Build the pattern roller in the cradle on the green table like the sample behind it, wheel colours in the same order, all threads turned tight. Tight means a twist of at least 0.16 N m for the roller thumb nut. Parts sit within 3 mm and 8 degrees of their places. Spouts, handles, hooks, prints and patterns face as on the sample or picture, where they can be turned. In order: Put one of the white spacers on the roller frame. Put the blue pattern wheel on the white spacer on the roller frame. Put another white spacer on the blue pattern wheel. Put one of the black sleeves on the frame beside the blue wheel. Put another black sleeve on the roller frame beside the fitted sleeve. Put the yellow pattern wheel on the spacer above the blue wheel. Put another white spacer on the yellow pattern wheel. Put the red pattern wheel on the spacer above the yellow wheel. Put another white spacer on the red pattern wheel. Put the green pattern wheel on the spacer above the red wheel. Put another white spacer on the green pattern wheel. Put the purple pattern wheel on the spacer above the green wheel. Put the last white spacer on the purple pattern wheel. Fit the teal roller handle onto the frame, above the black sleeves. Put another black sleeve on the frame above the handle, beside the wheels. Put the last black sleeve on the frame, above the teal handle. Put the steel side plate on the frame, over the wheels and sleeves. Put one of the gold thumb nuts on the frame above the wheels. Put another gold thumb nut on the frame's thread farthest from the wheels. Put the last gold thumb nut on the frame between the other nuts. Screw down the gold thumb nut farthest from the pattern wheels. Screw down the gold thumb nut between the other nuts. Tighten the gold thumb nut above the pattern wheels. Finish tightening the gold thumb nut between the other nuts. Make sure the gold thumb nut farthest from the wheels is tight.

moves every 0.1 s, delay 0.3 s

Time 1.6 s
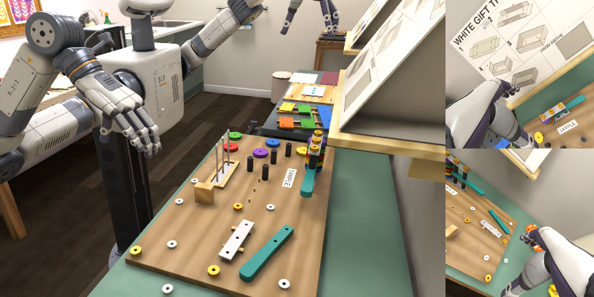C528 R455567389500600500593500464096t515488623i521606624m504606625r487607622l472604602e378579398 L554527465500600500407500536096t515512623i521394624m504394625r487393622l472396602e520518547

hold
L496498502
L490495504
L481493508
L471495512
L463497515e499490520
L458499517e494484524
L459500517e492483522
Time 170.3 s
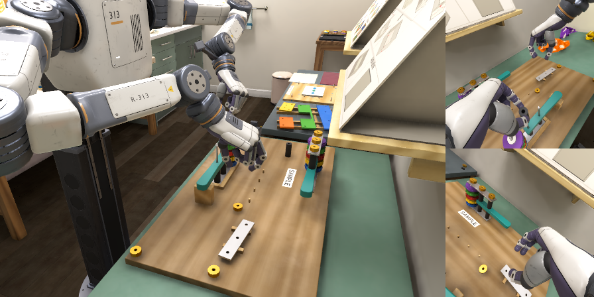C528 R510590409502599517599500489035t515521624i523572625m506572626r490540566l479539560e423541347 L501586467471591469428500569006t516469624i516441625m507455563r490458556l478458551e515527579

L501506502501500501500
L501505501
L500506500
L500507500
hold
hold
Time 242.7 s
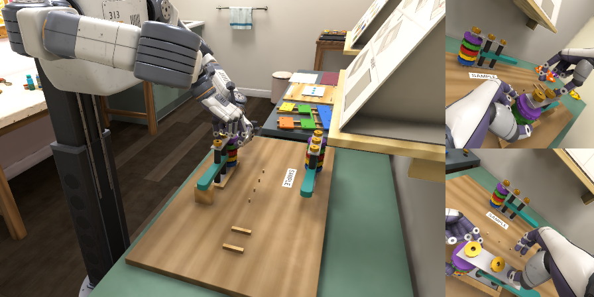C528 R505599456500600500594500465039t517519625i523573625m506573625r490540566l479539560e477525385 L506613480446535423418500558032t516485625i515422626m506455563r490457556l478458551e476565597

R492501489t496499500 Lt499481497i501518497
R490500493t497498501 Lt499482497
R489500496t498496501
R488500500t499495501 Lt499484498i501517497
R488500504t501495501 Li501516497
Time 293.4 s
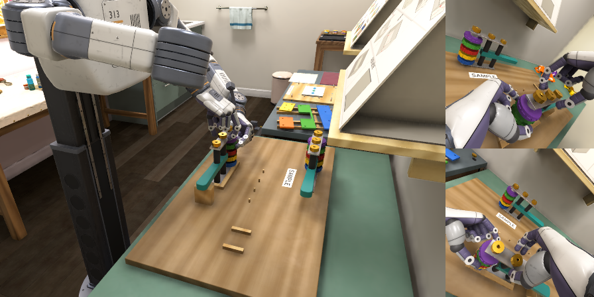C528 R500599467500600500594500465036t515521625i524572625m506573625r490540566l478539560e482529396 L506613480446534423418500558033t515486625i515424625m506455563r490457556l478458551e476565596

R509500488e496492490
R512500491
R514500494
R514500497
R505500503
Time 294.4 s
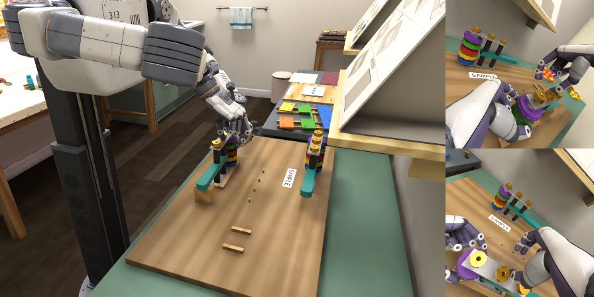C528 R506599460500600500594500465036t514521624i524572625m506573625r490540566l478539560e480526390 L506613480446534423418500558033t515486625i515424625m506455563r490457556l478458551e476565597

R500500514t506496501
R504500514
R508500511t507501500e505497512
R511500507t505504500e503498508
R513500503e502497505
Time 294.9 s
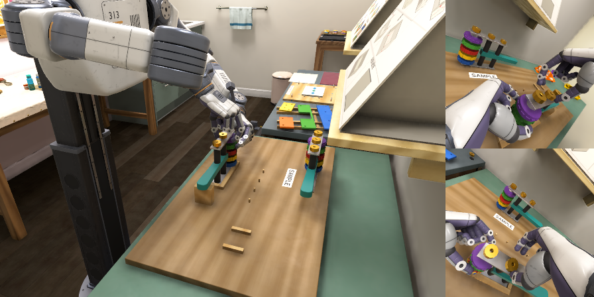C528 R503599465500600500594500465038t512519624i524572625m506573625r490540566l478539560e482528394 L506613480446534423418500558033t515487625i515424625m506455563r490457556l478458551e476565597

R513500499t500504500e500499500
R512500495t499504499
R510500492t498503499
R506500489t497501500
R502500488t495500500
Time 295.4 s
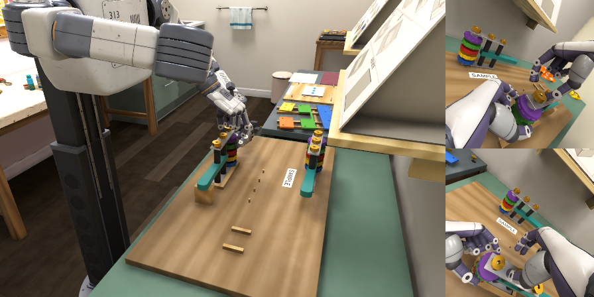C528 R507599469500600500594500465037t519520625i524572625m506573625r490540566l478539560e483528397 L506613480446534423418500558033t515487625i515424625m506455563r490457556l478458551e476565596

R498500488t496498500
R494501488t495498500 Lt500483498i501515498
R490501491t495496500
R488501494
R487500499t497495501
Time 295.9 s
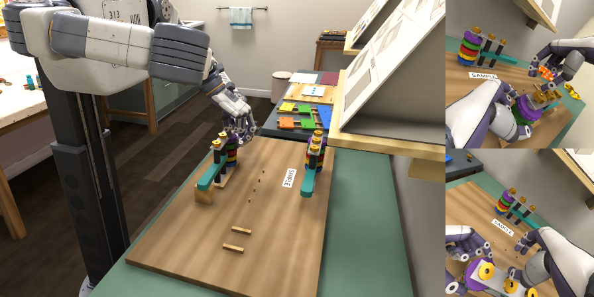C528 R510599464500600500593500464033t517524624i524572625m506573625r490540566l478539560e481527393 L506613480446534423418500558033t515487625i515424625m506455563r490457556l478458551e476565596

R488500503t499494501e501500502 Lt500484498i501514498
R490500507e503500506 Lt500486498i501513498
R493501510t502495501e505500511 Li501512498
R496500512t503496501e505503512 Lt500487498
R498500513t504498500e505503512
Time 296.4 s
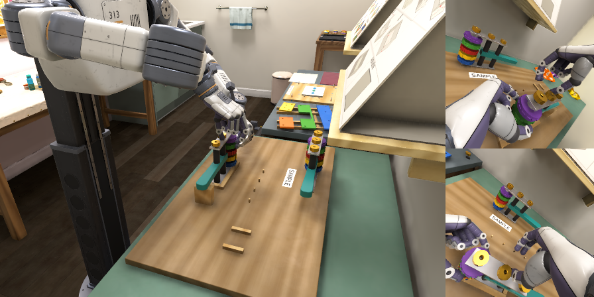C528 R506599461500600500594500465034t512523624i524572625m506573625r490540566l478539560e480527390 L506613480446534423418500558033t515487625i515424626m506455563r490457556l478458551e476565596

R495500511t505500500 Lt500485498i501514498
R491500508t505502500 Lt500484498i501515497
R492500504t502503500 Li501516497
hold
Rt499502500
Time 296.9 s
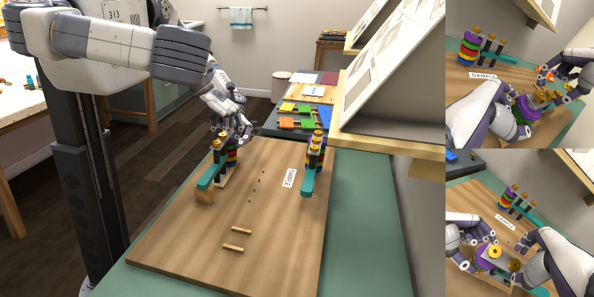C528 R502599466500600500594500465039t514518625i524572625m506573625r490540566l478539560e482528395 L506613480446534423418500558033t515486624i515423626m506455563r490457556l478458551e476565596

hold
hold
R500501500500478500500t500504499m500498499 Lt499485498i501514498
R500501499500456500500t501515497i499495499m500494498r500501499l501501498e487474468
R500500498500444500500t500506499i500499500m500498500r500501500l501500500
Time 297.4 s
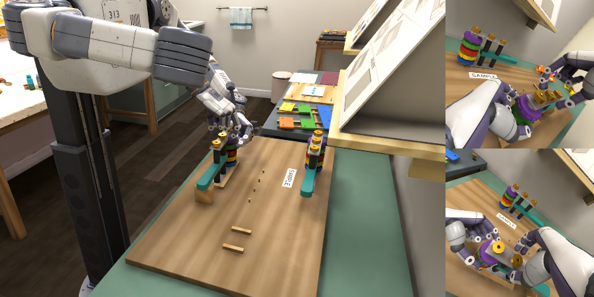C528 R500599467500600500594500465036t515521625i524572625m506573625r490540566l478539560e482529396 L506613480446534423418500558033t516486624i515423625m506455563r490457556l478458551e476565596

R500499498500443500500t501515496i499494499m500494498r500501498l500500498e479465462
R501498499501442500500t500500501i500501501m500501501r500500501l500500501
R501499500501444500500t501510498i500495500m500495499r500500499l500500499e488454489
R502499500501448500500t499492502i501501501m500501502r500500502l500500501
R502499500501454500500t498492501r500500501
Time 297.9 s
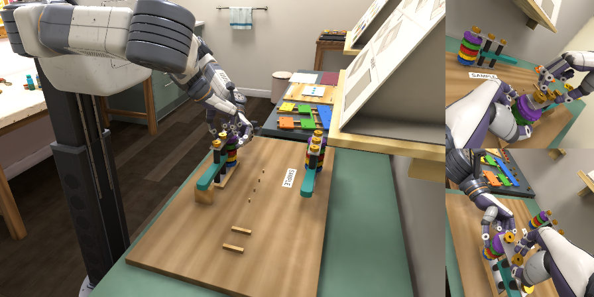C528 R499599467499600499592501540021t516532623i523568624m506567624r490541565l479539558e476518383 L506613480446534423418500558033t515486624i515423625m506455563r490457556l478458551e476565597

R503499501501459499500t497489501l500500501
R503498501501464499500t498495500
R502498501501468500500t499500500m501502500e507466555 Lt499486499
R500499501500469501500t500502500e505486533 Lt499486499i501512498
R499500500500464501500t501502500m501505501e507503519 Lt499486498
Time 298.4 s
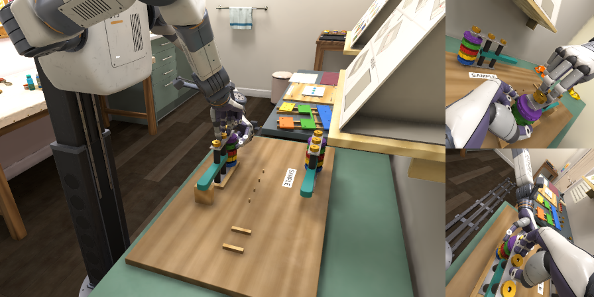C528 R500599467501600500532500595029t515523624i524568625m506567625r490540566l479539559e476491391 L506613480445534423419500558033t515486624i515423625m506455563r490457556l478458551e476565596

R499501500500454501500m501507501e510513513 Lt500486498i501510498
R500502501500447500500m501507502e513525508 Lt500485498
R500502501499444500500m500502501e514534503 Lt500484498i502514498
R500501500499443500500m500499500e514541501 Lt500481497i502517497
R500500499499443500500e514546504 Lt499480497i501519496
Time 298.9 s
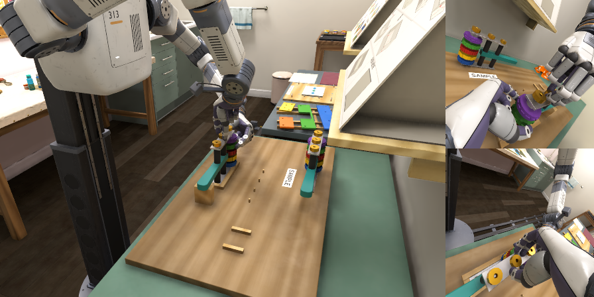C528 R500599467500600501467499594029t515525624i524568625m507569625r490540566l479539559e479485408 L506613480446534423418500558033t515487624i515423625m506455563r490457556l478458551e476565596

R501500499499455500500m500498499e510536506 Lt500480497
R502500500499477500500 Lt499481497
Lt500482498i502518497
Lt500483498i502517497
Li502516498
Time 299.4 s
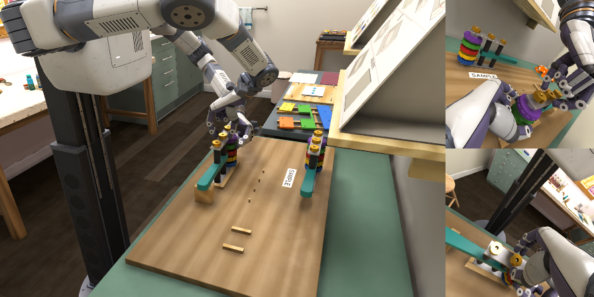C528 R500599467500600500406500534029t515525624i524568625m507569625r490540566l479539559e485504410 L506613480446534423418500558032t515486624i515423625m506455563r490457556l478458551e476565596

Lt499485498i501515498
hold
Lt499486498i501514497
Rt500504500i500495500m500496500 Lt499487499i501513498
Lt499488499i501512498
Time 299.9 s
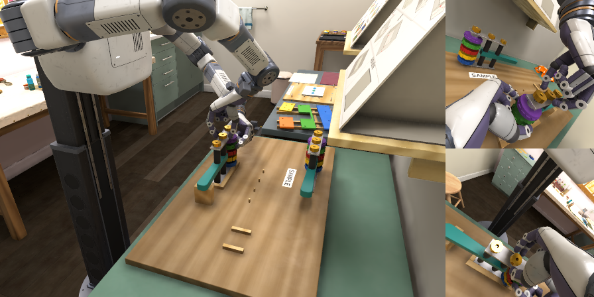C528 R500599467500600500405500532028t515525624i524568625m507569625r490540566l479539559e486505411 L506613480446534423418500558032t515486624i515423626m506455563r490457556l478458551e476565596

Rt500504500i500495500m500496500 Lt499487498i501513498
Rt500504500i500499500m500495500 Lt499484498i501515498
Rt500504500 Lt499483497i501516497
Rt500499500m500495500 Li501517497
Rt500503499i499496499m499499499 Lt499484498
Rt500507498i499494499m499498499r500500497l500500498 Li502516497
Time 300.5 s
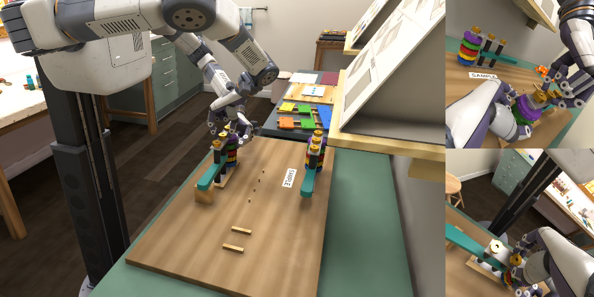C528 R500599467500600500405500533021t515528624i524565626m507564625r490540566l479539559e486505411 L506613480446534423418500558033t515486625i515423625m506455563r490457556l478458551e476565596

R500501499500512500500t500506499i499496499m500499499l501500497e497508482 Lt499486498i502515497
R500501499500534500500r500500497e491510461
R500500499501551500500r500500497l501501498 Li501514498
R500500499501557500500m500498499l500501498 Lt499483497i501517497
R500500500500559500500t502506499i499496499r500501497 Lt499481497i501518497
R500500501500559500500l500500498
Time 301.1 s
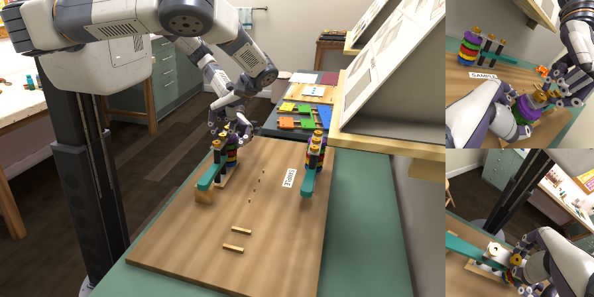C528 R500599467500600499414500551018t514530624i524564625m506562625r490540563l479539557e484507403 L506613481446534423418500558032t515486624i516423625m506455563r490457556l478458551e476565596

R499500501500559500500t503507498m500497499r500501498l500501498 Lt500482498
R499500501501559500500r500501498 Lt500483498i502517497
R499500502500558500500l500501498 Lt500484498
R500500502500557500500r500501498e502466545 Lt499485498i501515498
R501500501500557499500e504483536 Li501514498
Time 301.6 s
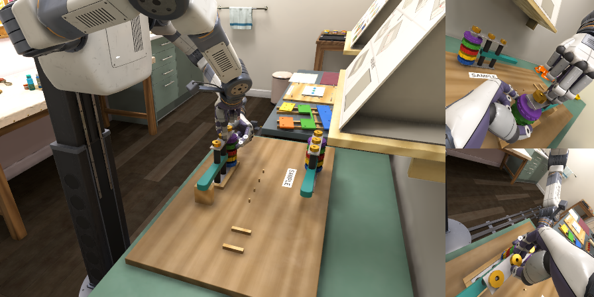C528 R500599467500600500498500600018t514529624i524563625m507562625r490541560l479540554e477495391 L506613480446534423418500558032t515486624i515423625m506455563r490457556l478458551e476565596

R501500500499557499500e508506517
R500501499499558500500e513528501 Lt500486498
R499501500499558501500e517550490
R499501501499558501500e518570488
R499501502499558501500e516585493
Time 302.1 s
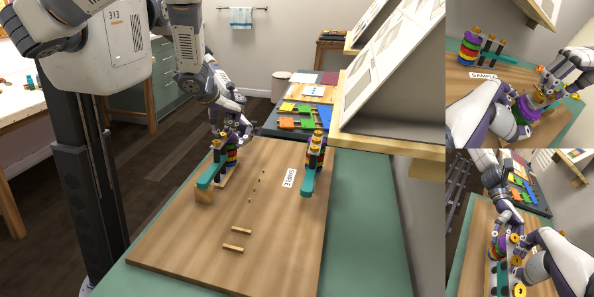C528 R500599468501600502583499555018t514528624i523562625m507561625r490542557l478541552e478483406 L506613481446534423418500558033t515486624i516423626m506455563r490457556l478458551e476565596

R500500502500558501500t504509498m499499499e510593502
R500500503500559500500e502600510 Lt500484498i501515497
R500500502499548501500e495585513
R500501502499527501500
R500501502
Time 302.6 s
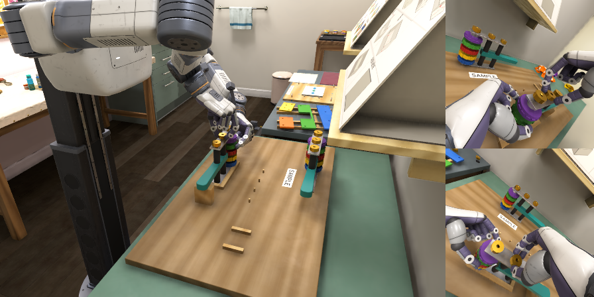C528 R500599467500600501591500458018t514529624i523563625m506562625r490542557l478541552e485518402 L506613480446534423418500558033t515486624i516423626m506455563r490457556l478458551e476565597

Li501516497
Lt500483497i502517497
Rt503505499
Rt502503499i500497499m500499500
Rt501501500i500499500
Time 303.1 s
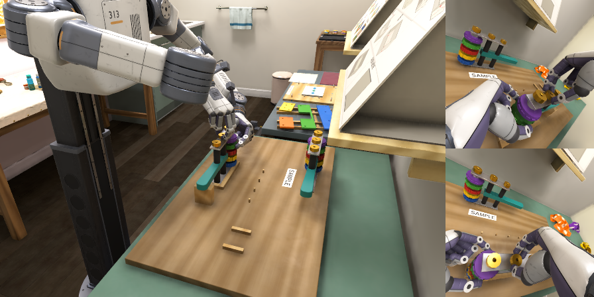C528 R500599467500600500564500423018t515530624i523564625m506562624r490542557l478541552e484539406 L506613480446534423418500558032t515486624i515423625m506455563r490457556l478458551e476565596

Rt500499500i500501500m500501500
Rt500497500i500503500m500503500
Rt500497500i500504500m500504500
Rt500497500
hold
Rm500501500r500500502l500500502
R500500499500498500500m500501500
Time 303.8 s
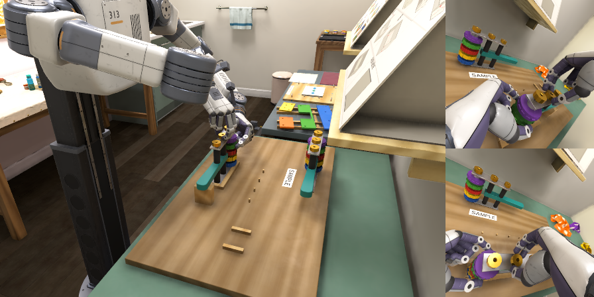C528 R500599467500600500565500424022t515528624i524566626m506564625r490542557l478541552e484539406 L506613480446534423418500558032t515486624i516423625m506455563r490457556l478458551e476565596

R500500499500480500500m501502500r500498506l500498505e495502484
R500500499500458500500r500498505
R500501499500445500500r500499504l500500503
R500500499501442500500r500500502l500500502e486466453
R500500499501441500500r500500502
R500499500500441500500e479464455
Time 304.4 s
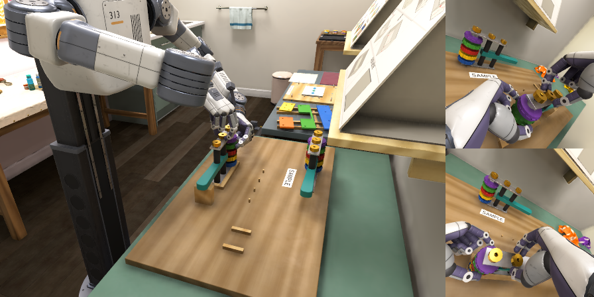C528 R500599468500600500583500444027t515526624i524568626m506568625r490541562l478540556e482538400 L506613481446534423418500558032t515486624i516423625m506455563r490457556l478458551e476565596

R500499500500441500500r500500502l501500501e480463464
R500500500501442500500e485455478
R500500499501448500500l501500501
R500500500501454500500
R501500501501460501500e511430543
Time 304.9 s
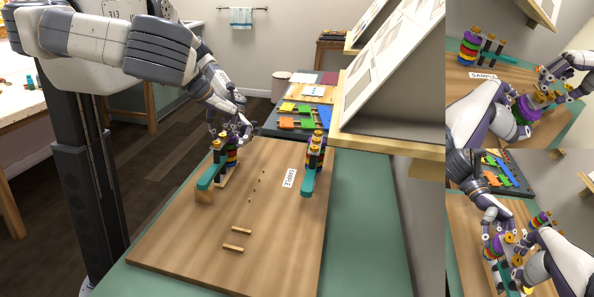C528 R500599467500600499595501532028t515526624i524568626m507569625r490540565l478540558e474521379 L506613480446534423418500558032t515486624i516423625m506455563r490457556l478458551e476565596

R502499501501466500500
R503499500501472500500e510439569
R501499501501475500500m500501501e507466553
R499499501500475501500e505487531 Lt501483498i500516497
R498500501500470501500m500504502e506501517
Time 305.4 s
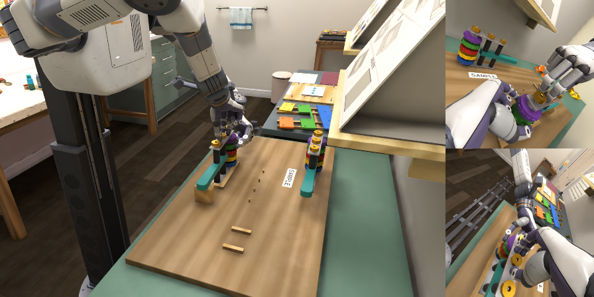C528 R500599467500600499540501591028t515526624i524568626m506568625r490541566l479539559e475491391 L506613480446534424419500558032t515486624i516423625m506455563r490457556l478458551e476565596

R499500502500457501500e509511513
R499501503500447501500m501506502e512522510 Lt501483498i501514497
R499502502499442500500m501504501e514532505
R500501500499441500500m500500499e515540502 Lt500485499i501513498
R501500499500442500500m500498499e515544505 Lt500484498i501515498
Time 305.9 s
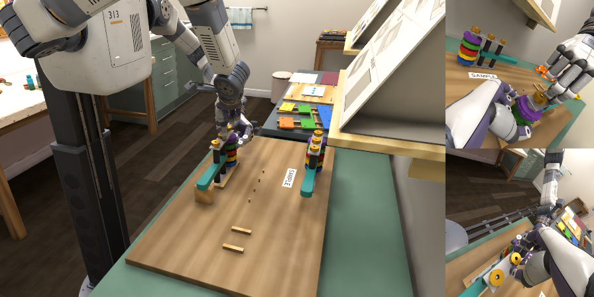C528 R500599467501600501483499598027t515526624i524569626m506567625r490541566l479539559e479484407 L506613480446535423418500558033t515487624i515424625m506455563r490457556l478458551e476565596

R501500499500450500500e512541506 Lt500483498i501516498
R501501501499472500500 Li502516497
R501500501499490500500 Lt500484498i502515497
R500500501 Lt500486499i502514498
Li501513498
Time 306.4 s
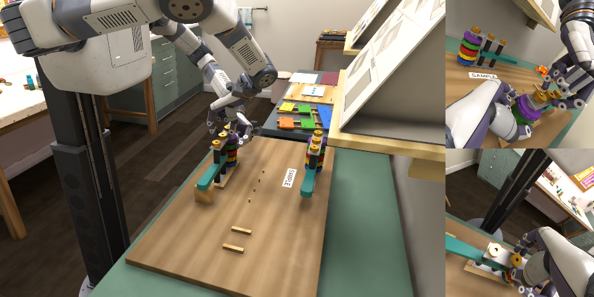C528 R500599467500600501409500540028t515526624i524569626m506569625r490541566l479540559e485502410 L506613480446534423418500558033t516486624i515423625m506455563r490457556l478458551e476565596

Lt500484498i501515498
Lt500483497
Li501516497
R499500501 Lt499485498i501515497
Lt499487498i501514497
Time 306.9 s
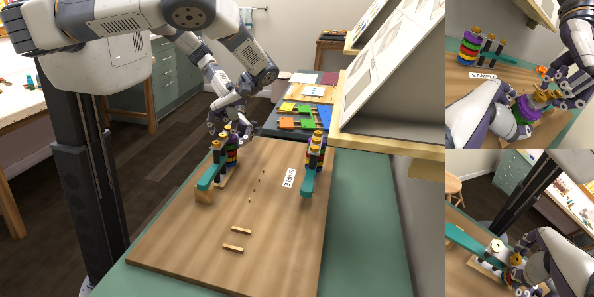C528 R500599467500600500405500532028t515526624i524569626m507569625r490541566l479540559e486504411 L506613480446534423418500558033t516486625i515423625m506455563r490457556l478458551e476565596

Li501513498
Lt499486498i501514498
Lt500483497i502517497
Rt500503500i500495500m500496500 Lt500482498
Rt500504500i500494500m500495500
Ri500494500m500495500 Lt499483498
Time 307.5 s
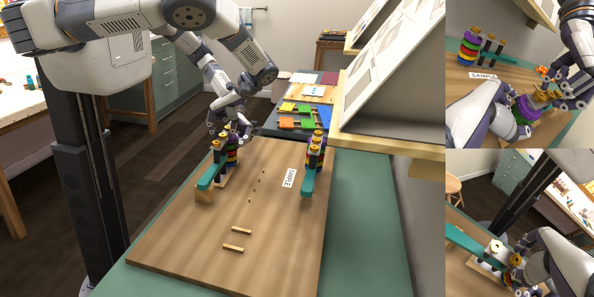C528 R500599467500600500405500532028t515526624i524569626m507569625r490541566l479540559e486504411 L506613480446534423418500558033t516486624i515423625m506455563r490457556l478458551e476565596

Rt500504500i500494500m500495500
Rt500499500i500499499m500495500
Ri500499499m500495500 Lt499485498i501516498
Rt501502499i499496499m500499499
Rt501508498i499494499m500498498r500500498l500500499 Li501515498
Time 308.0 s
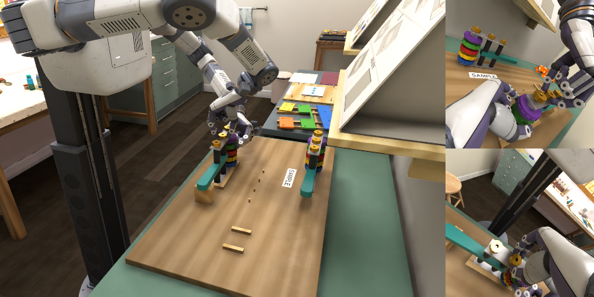C528 R500599467500600500405500532019t515528624i524563626m507562626r490541566l479540559e486504411 L506613480446534423418500558032t515486625i515423625m506455563r490457556l478458551e476565596

R501500499500501500500t501507499r500500497l500500497 Lt499486498
R501501499500517500500e496510476 Lt499488499i501513498
R501500499500537500500t501505499r500500497e490509458 Lt499489499i501512498
R500500498500551500500r500500497l500500498
R500500499500554500500t501506499i499494499 Lt499489499i501511498
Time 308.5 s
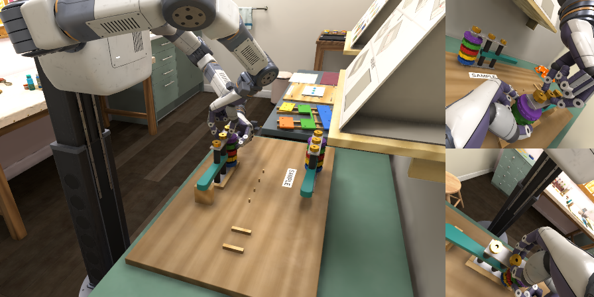C528 R500599467500600500406500534018t514529624i524562626m507561625r490541564l479540558e486504411 L506613481446534423418500558032t515486625i515423626m506455563r490457556l478458551e476565596

R500500500501555500500m499496499r499500497l500501498 Lt499486498i501513498
R499500500501555500500t502507499l500501498 Lt499483497i501516497
R499500500500554500500i499495498r500501498 Lt500482497i502518497
R499500500500554500500t503509498m500498499r500501498l500501498
R499501501500555500500 Lt500483498i502517497
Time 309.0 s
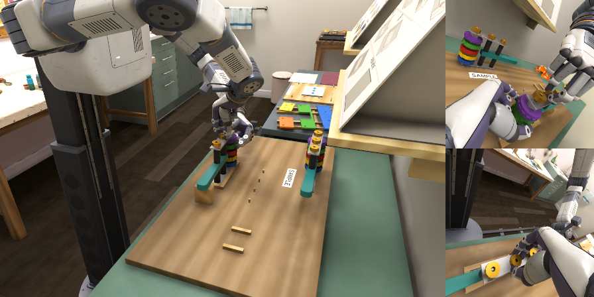C528 R500599467500600500466500594017t514528624i524561626m506561625r490540560l479540555e479502393 L506613480446534423418500558033t515486625i515423625m506455563r490457556l478458551e476565597

R499500501500555500500 Lt499484498i501516497
R499500501500555500500e504480535
R500500500500554499500e506501517
R500501499499554500500e510523499 Lt500484498i501515497
R499502499499552501500e514542489 Lt500485498
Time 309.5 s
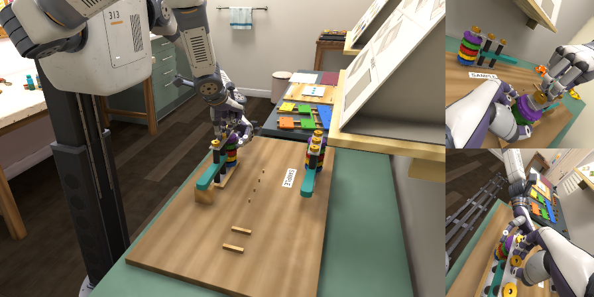C528 R500599468500600501557500582017t513528625i524560625m506560625r490541558l478541552e476484401 L506613480446534424419500558032t515486625i516423625m506455563r490457556l478458551e476565597

R498501500498536501500e512538490
R498501501499517501500 Lt500484498
R498501502499504500500
hold
R499500501
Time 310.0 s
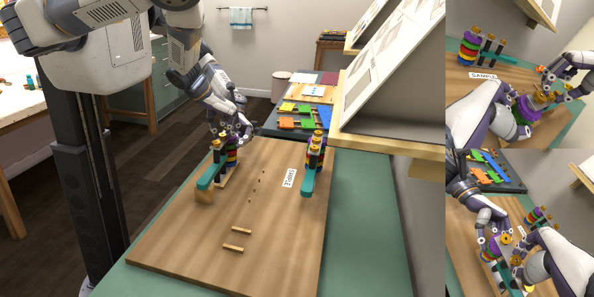C528 R500599467500600501598500520017t514528624i524561626m506561625r490541558l478541552e481494401 L506613480446534424418500558033t515487624i516424625m506455563r490457556l478458551e476565596

hold
R500501501500506500500t503511497i499492498m500497499r500501499e502510498
R500501502500523500500t504517495i498489497m500494498e507535495
R500500502500538500500t504518495l500500499e510559495 Lt500483497i501516497
R500500501500546501500m500493498r500501499e509572500 Lt500482497
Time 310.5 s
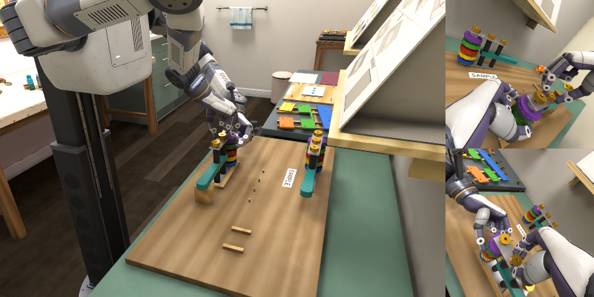C528 R500599467500600500599500516017t514529624i524561626m506561625r490541558l478541552e481496401 L506613480446534423418500558033t515487625i516424625m506455563r490457556l478458551e476565596

R500501501500547501500t505518495e506566511
R500501502500548500500i498489496e502568517 Lt500483498
R499500503500540500500e497564516
R499501502500524500500
R500501501
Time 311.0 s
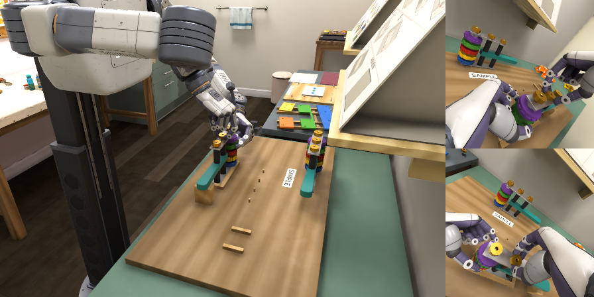C528 R500599467500600500590500457016t513530624i524561626m506560625r490543557l478541551e485521401 L506613480446534423418500558032t515486624i515424625m506455563r490457556l478458551e476565596

hold
hold
Rt503510498i499493498m500496499
Rt501502500i500499500m500499500 Lt500484498i501515498
Rt500498500i500502500m500502500
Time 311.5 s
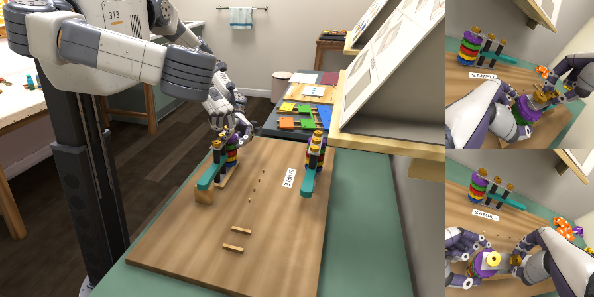C528 R500599467500600500569500427016t514530624i524561626m506561626r490543557l478541551e484538405 L506613480446534423418500558033t515487624i515424625m506455563r490457556l478458551e476565597

Rt500496500i500504500m500504500
Rt500494499i499507499m500508499r500499501l500499501 Lt500485498
Rt501495500i500507499m500507499r500498503l501499504 Lt500486499i502513498
Rt501499500i500504499r500497504l500499503 Lt500487499
Ri501500500m500501500r500499506l501498503 Li501512498
R500500500500492500500t501502500i500499500l501499504 Lt500485498i501513498
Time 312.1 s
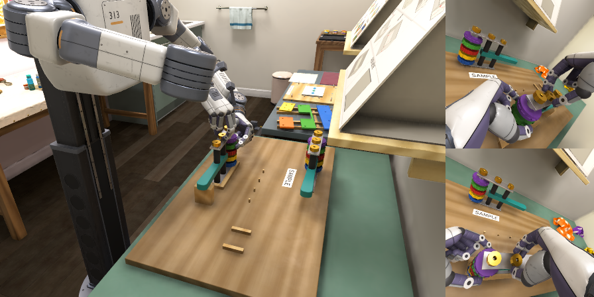C528 R500599467500600500569500427022t513527624i524565626m507564626r490543557l478541551e484538405 L506613480446534423418500558033t515486624i515423625m506455563r490457556l478458551e476565597

R501500500500472500500m500499500r500500504l501499504 Lt500484498i501514498
R500500499500453500500l500501503
R500500498500444500500r500500502l500500502e489465460 Lt500485498
R499499499500442500500
R500499499500442500500e480466458
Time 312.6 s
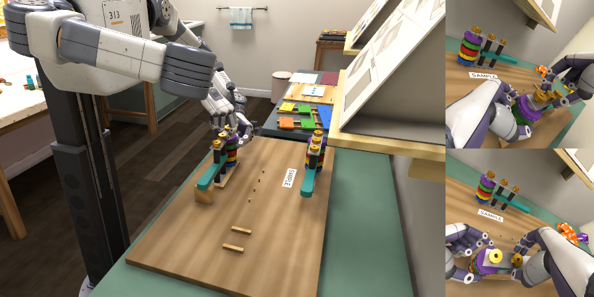C528 R500599468500600500579500439029t515525624i524569625m507569625r490541564l479539558e483535402 L506613481446534423418500558033t515486625i515423626m506455563r490457556l478458551e476565597

R500499500500442500500
R500500499501442500500e480462470
R500500500501444501500
R501499500501450501500 Lt500486499i501513498
R501499501501455500500i500499500
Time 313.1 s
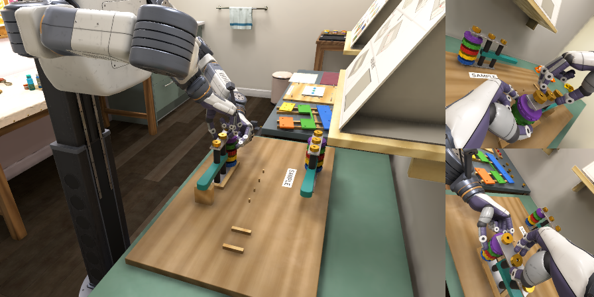C528 R500599467500600499597500524029t515525624i524569625m507569625r490540566l479539559e476519382 L506613480446534423418500558033t515486625i515423626m506455563r490457556l478458551e476565597

R502499501501461500500
R503499501501465500500e511442569 Lt499486498
R502498501501468500500m500501501e508465557
R499499501501468501500e506489533
R498500501500460501500e508504520
